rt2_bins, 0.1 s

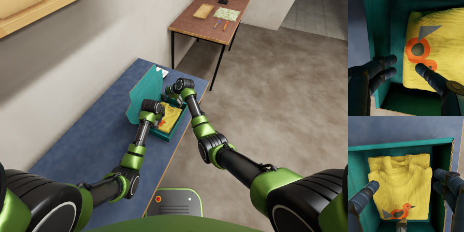R 685 12 117, 12 1 -99, -43 -90 -7, 90, tips 0 -54 146, 12 53 147, -12 53 147. L 549 104 72, -12 10 -99, 87 -46 -15, 30, tips 0 24 146, 12 -23 147, -12 -23 147. Base. Head 0 58. Camera 104 1 880, 53 0 -85, 0 -100 0

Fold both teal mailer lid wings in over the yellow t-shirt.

0 128 128 128 128 128 128 73 128 128 128 128 128 128 128 128 128 127 126 138 128 128 128 195 128 128 128 128 128 128 128 128 128 128 128 128 128 128
